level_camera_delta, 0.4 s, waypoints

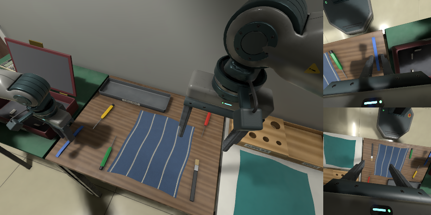R 123 346 188, 0 100 0, -95 0 32, 94. L -324 607 314, 0 100 0, -92 0 39, 28. Base. Camera 639, 5 79 62, 100 -7 0

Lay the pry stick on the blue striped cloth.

R526629491500495500463 L499521500500500500472
